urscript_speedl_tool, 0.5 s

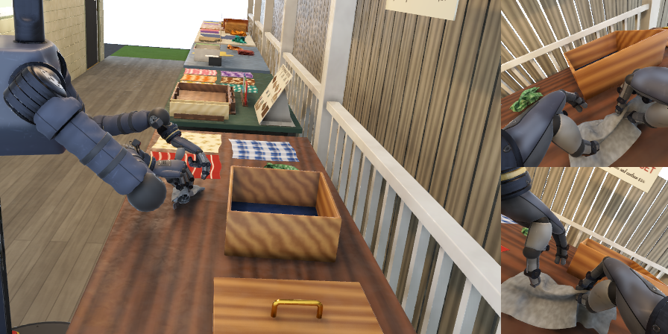R -155 617 1519, 45 85 28, 88 -48 4, 0, tips 15 33 125, 23 47 124, 6 49 125, -10 43 56, -22 41 51. L -149 609 1603, 11 94 -34, -99 13 5, 68, tips 15 -5 124, 24 -88 125, 7 -88 126, -10 -40 66, -21 -39 59. Base. Camera 686, 3 33 94, 100 -8 0

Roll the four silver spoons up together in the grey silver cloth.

speedl(in_tool([0.000, 0.000, 0.000, 0.00, 0.00, 0.00]), a=5) # right
rq_move(255) # right
set_thumb([0.000, 0.000, 0.000]) # right
set_index([0.000, 0.000, 0.000]) # right
set_middle([0.000, 0.000, 0.000]) # right
set_ring([0.000, 0.000, 0.000]) # right
set_little([0.000, 0.000, 0.000]) # right
speedl(in_tool([-0.003, 0.002, 0.042, -0.11, 0.02, -0.03]), a=5) # left
rq_move(76) # left
set_thumb([0.000, 0.000, 0.000]) # left
set_index([0.000, 0.000, 0.000]) # left
set_middle([0.000, 0.000, 0.000]) # left
set_ring([0.000, 0.000, 0.000]) # left
set_little([0.000, 0.000, 0.000]) # left
set_base([0.000, 0.000, 0.000])
